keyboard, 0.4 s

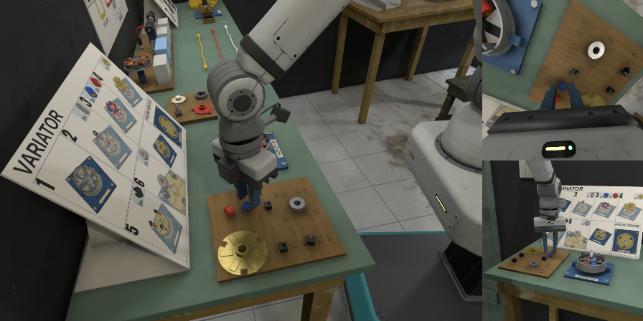R -23 418 373, 1 100 0, 69 -1 -72, 24. Camera 451, -6 66 75, 100 9 0

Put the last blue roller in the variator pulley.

> f5
